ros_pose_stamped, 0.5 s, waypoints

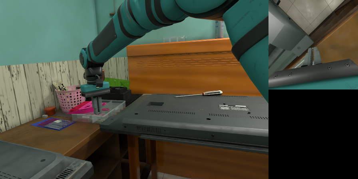R 933 164 90, 0 0 -100, -26 97 0, 7. Camera 216 289 320, 90 -38 -20, -40 -92 -5
pose: {position: {x: 0.9328, y: 0.1637, z: 0.0896}, orientation: {x: 0.132, y: -0.991, z: 0.002, w: 0.003}}
gripper: {position: 0.0068}

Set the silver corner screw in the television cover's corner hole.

pose: {position: {x: 0.9436, y: 0.1330, z: 0.0810}, orientation: {x: 0.132, y: -0.991, z: 0.001, w: 0.002}}
gripper: {position: 0.0043}
